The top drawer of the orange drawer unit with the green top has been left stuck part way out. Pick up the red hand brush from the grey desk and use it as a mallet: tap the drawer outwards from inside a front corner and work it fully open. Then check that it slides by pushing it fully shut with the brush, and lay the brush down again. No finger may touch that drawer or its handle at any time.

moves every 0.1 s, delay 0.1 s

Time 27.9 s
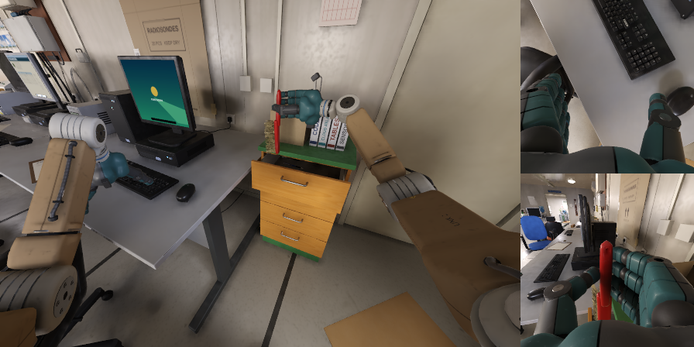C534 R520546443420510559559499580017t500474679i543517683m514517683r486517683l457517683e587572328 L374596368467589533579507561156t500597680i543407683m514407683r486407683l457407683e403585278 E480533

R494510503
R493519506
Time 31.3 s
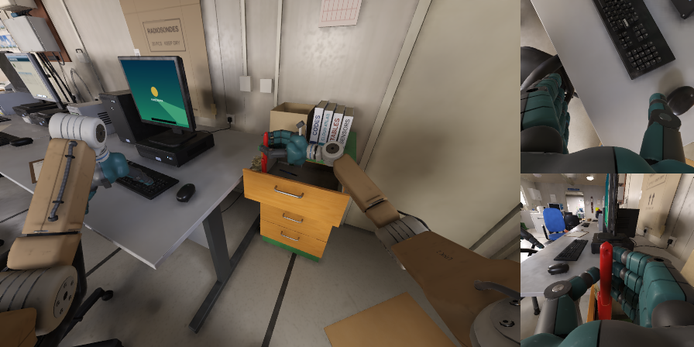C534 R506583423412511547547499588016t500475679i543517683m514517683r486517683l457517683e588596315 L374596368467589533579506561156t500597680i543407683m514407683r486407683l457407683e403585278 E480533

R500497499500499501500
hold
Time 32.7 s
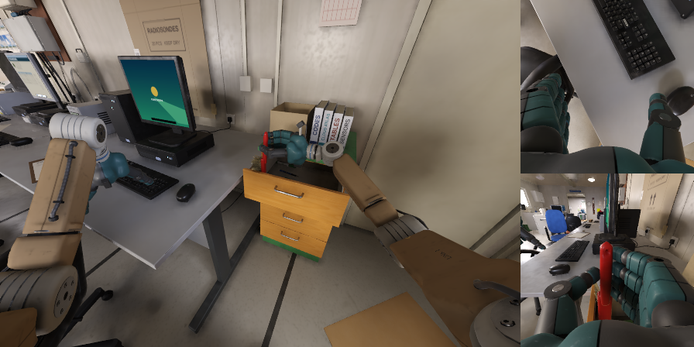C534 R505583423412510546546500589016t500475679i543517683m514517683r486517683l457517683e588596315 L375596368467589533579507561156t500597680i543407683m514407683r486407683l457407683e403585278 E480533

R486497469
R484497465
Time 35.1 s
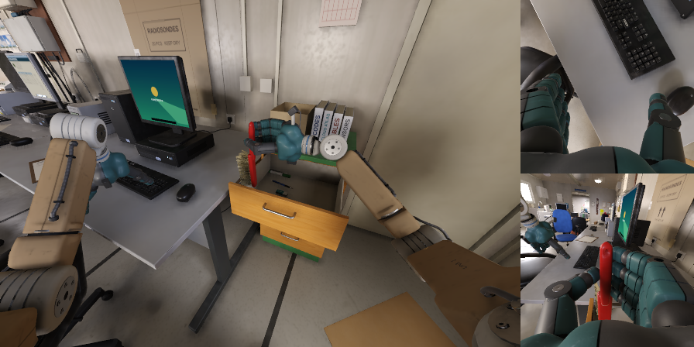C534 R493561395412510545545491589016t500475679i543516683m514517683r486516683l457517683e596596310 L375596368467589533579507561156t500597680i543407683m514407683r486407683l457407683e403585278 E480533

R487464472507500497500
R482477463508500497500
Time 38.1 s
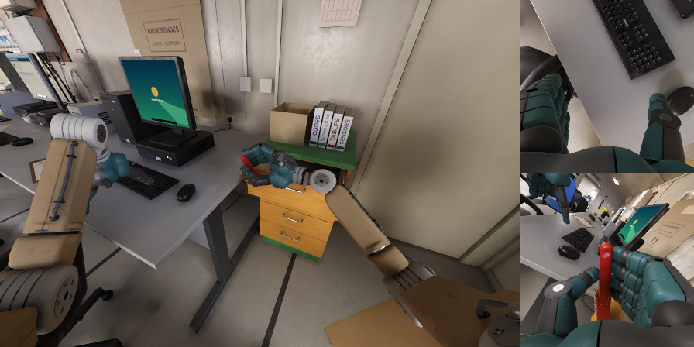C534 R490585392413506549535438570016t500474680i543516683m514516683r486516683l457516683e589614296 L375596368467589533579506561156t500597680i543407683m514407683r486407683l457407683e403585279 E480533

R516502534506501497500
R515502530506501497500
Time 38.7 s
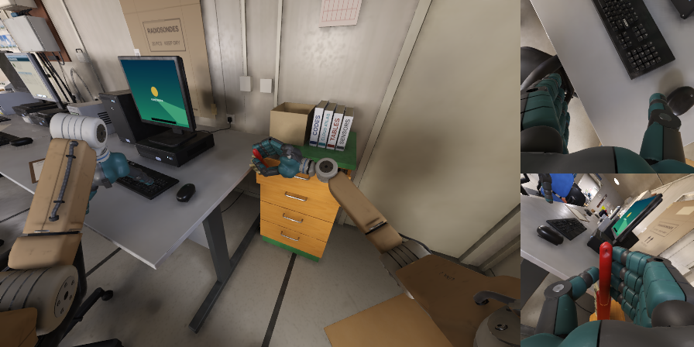C534 R499588411413506550533432566016t500474680i543516683m514516683r486516683l457516683e589606305 L375596368467589533579507561156t500597680i543407683m514407683r486407683l457407683e403585278 E480533

R505498510
R505498510503501498500
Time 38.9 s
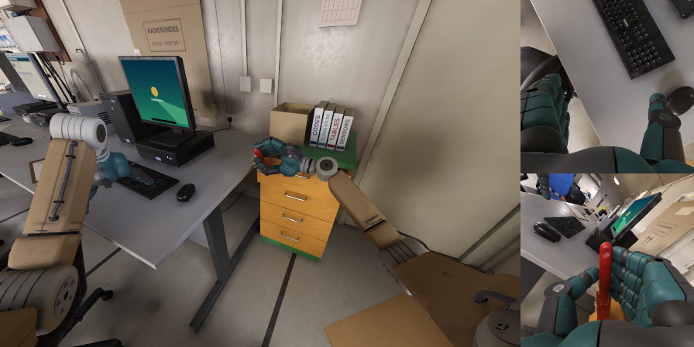C534 R500589414414505550533432565016t500474680i543516683m514516683r486516683l457516683e588605307 L375596368467589533579506561156t500597680i543407683m514407683r486407683l457407683e403585278 E480533

R505498510
R505499510
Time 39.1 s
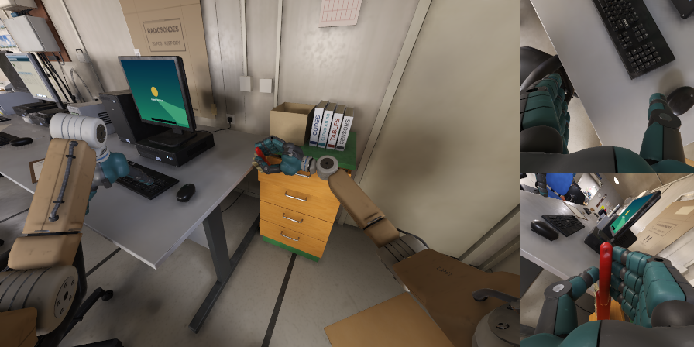C534 R501588416414505550533431565016t500474680i543516683m514516683r486516683l457516683e588604308 L375596368467589533579507561156t500597680i543407683m514407683r486407683l457407683e403585278 E480533

R504498508503500499500
R502497504
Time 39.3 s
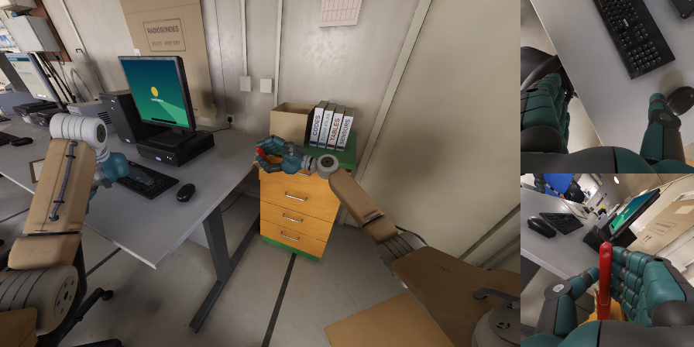C534 R502589419414506550533431564016t500474680i543516683m514516683r486516683l457516683e587603309 L375596368467589533579507561156t500597680i543407683m514407683r486407683l457407683e403585278 E480533

R500497499502500499500
hold
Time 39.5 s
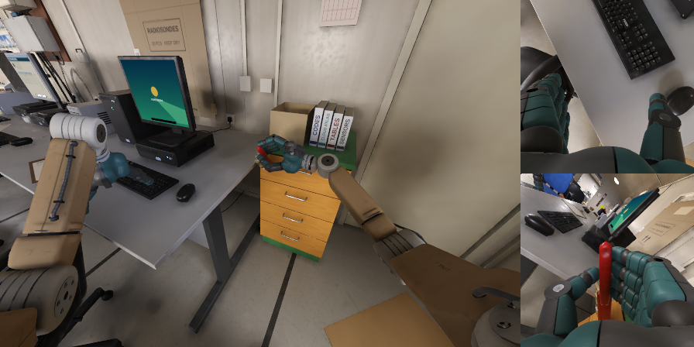C534 R503589420414505550533430563016t500474680i543516683m514516683r486516683l457516683e587603310 L375596368467589533579507561156t500597680i543407683m514407683r486407683l457407683e403585278 E480533

Rt500522492m500492497r500491497l500490496
hold
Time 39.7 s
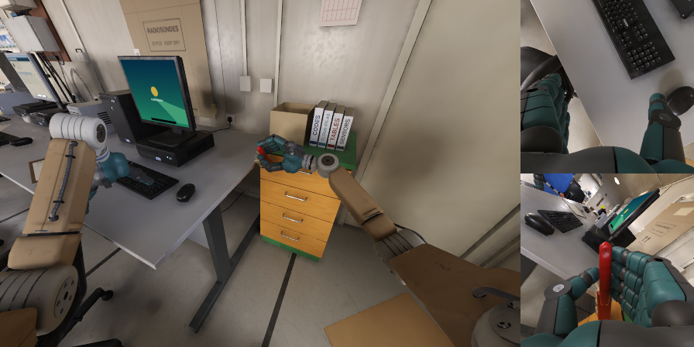C534 R503589420414505550532429563016t500474680i543516683m514516683r486516683l457516683e587603310 L375596368467589533579507561156t500597680i543407683m514407683r486407683l457407683e403585278 E480533

hold
R497494493501500499500
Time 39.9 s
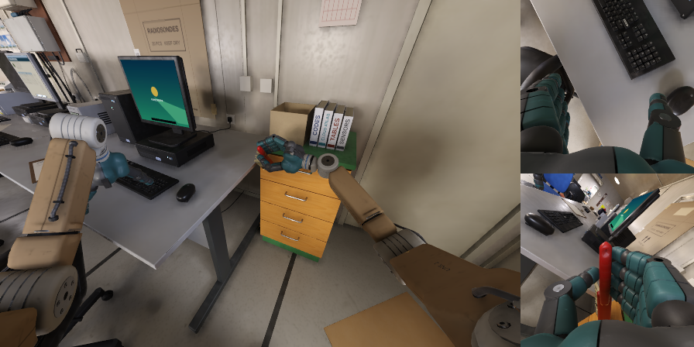C534 R503589420414505550532429563016t500474680i543516683m514516683r486516683l457516683e587603310 L375596368467589533579507561156t500597680i543407683m514407683r486407683l457407683e403585278 E480533

R494490487501499497500
R490486480502497495500
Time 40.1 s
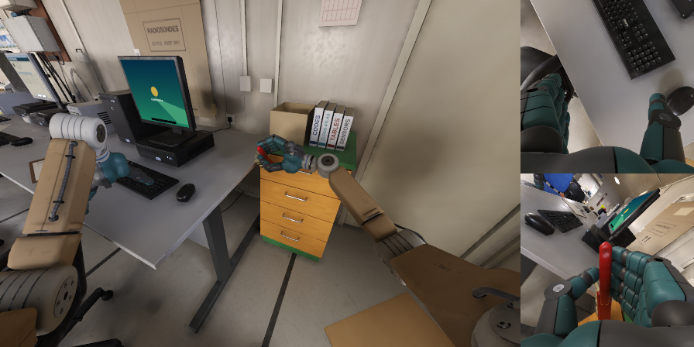C534 R502588419414505550532429563016t500474680i543516683m514516683r486516683l457516683e587603309 L375596368467589533579507561156t500597680i543407683m514407683r486407683l457407683e403585278 E480533

R486483475502495492500
R483486479503493488500
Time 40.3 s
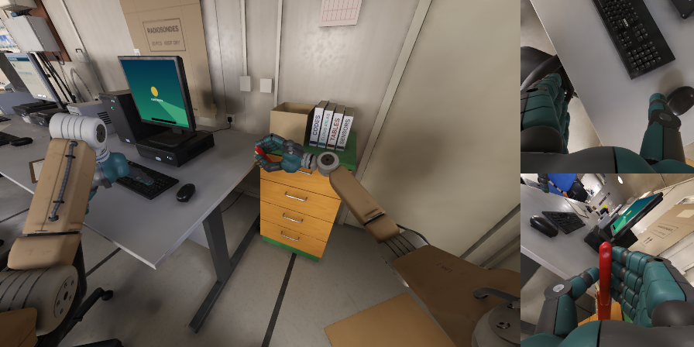C534 R499586414413509548527427563016t500474680i543516683m514516683r486516683l457516683e589602309 L375596368467589533579507561156t500597680i543407683m514407683r486407683l457407683e403585278 E480533

R482491486504491485500
R482496492503490484500
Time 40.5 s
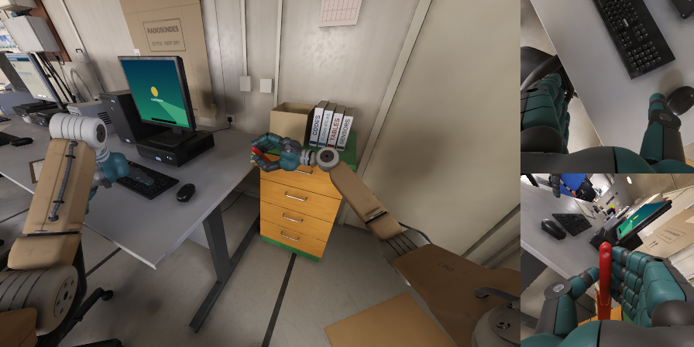C534 R497584411412515545520425563016t500474680i543516683m514516683r486516683l457516683e589601310 L374596368467589533579507561156t500597680i543407683m514407683r486407683l457407683e403585278 E480533

R483498495503490484500
R484499496504490484500
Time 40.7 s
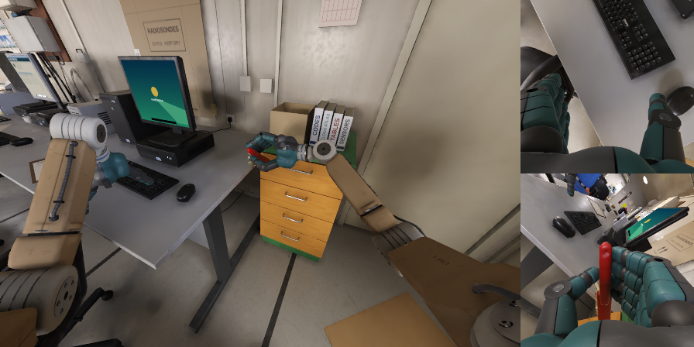C534 R493584409411524539506422562016t500474680i543516683m514516683r486516683l457516683e586599314 L375596368467589533579507561156t500597680i543407683m514407683r486407683l457407683e403585278 E480533

R484499495504490484500
R484499495503490484500
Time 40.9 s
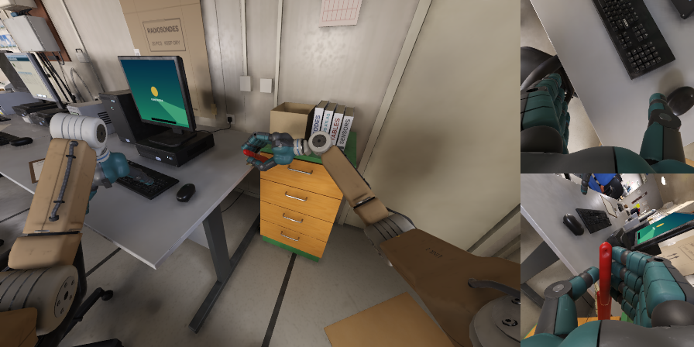C534 R490584409412533533492420560016t500474680i543516683m514516683r486516683l457516683e581596318 L375596368467589533579507561156t500597680i543407683m514407683r486407683l457407683e403585278 E480533

R484499496503490483500
R483499496504490483500
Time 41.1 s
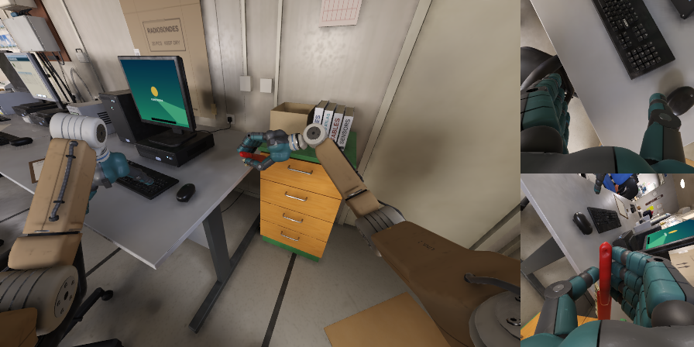C534 R486585408414543527479421558016t500474680i543516683m514516683r486516683l457516683e576593322 L375596368467589533579507561156t500597680i543407683m514407683r486407683l457407683e403585278 E480533

R483498495504490484500
R483499495504491484500
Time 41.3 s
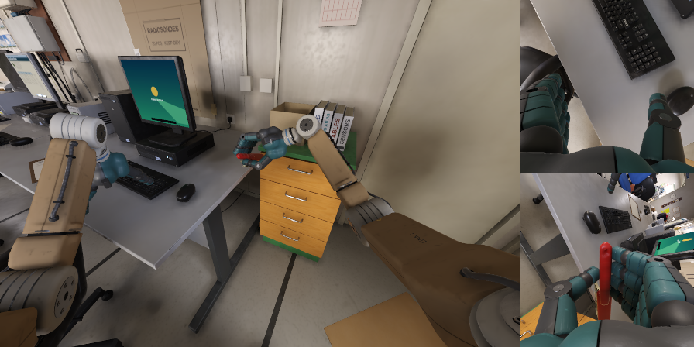C534 R483585407418553521465423554016t500474680i543516683m514516683r486516683l457516683e569589326 L375596368467589533579507561156t500597680i543407683m514407683r486407683l457407683e403585278 E480533

R483500495504491483500
R483501495504491483500
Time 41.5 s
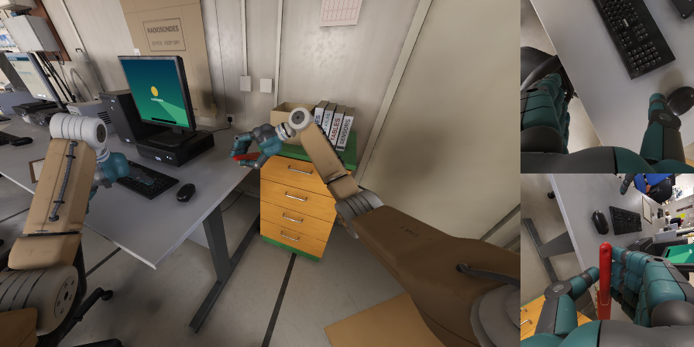C534 R479586406423561517453427549016t500474680i543516683m514516683r486516683l457516683e562585329 L375596367467589533579507561156t500597680i543407683m514407683r486407683l457407683e404585278 E480533

R482501494504491484500
R482503494504491484500
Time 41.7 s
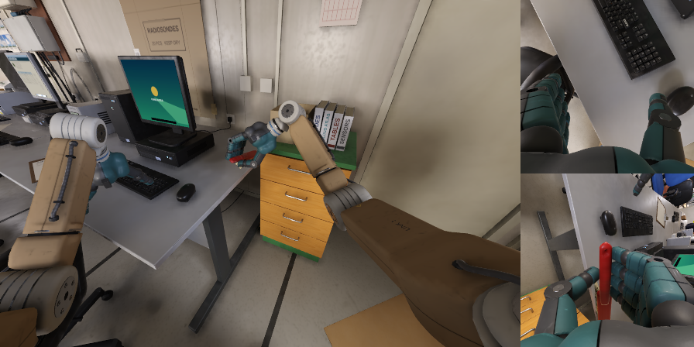C534 R476587405430570513441432543016t500474680i543516683m514516683r486516683l457516683e555581332 L375596367467589533579507561156t500597680i543407683m514407683r486407683l457407683e404585278 E480533

R482504493504490484500
R482506493503490483500
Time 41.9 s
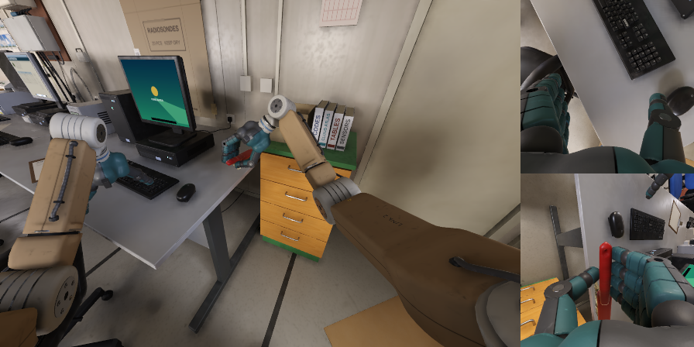C534 R472588404438577510430439537016t500474680i543516683m514516683r486516683l457516683e547577333 L375596367467589533579507561156t500597680i543407683m514407683r486407683l457407683e404585278 E480533

R481508492504491483500
R480511491504491484500r500492497l500489495
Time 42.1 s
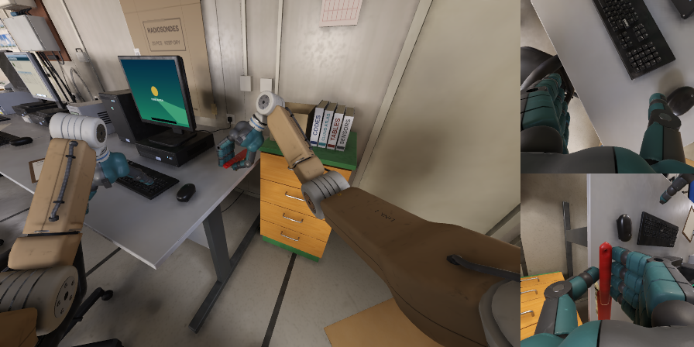C534 R469590403447584507421447530016t500474680i543516683m514516683r486516683l457516683e539573334 L375596367467589533579507561156t500597680i543407683m514407683r486407683l457407683e404585278 E480533

R480513490504491484500
R480514489504491484500
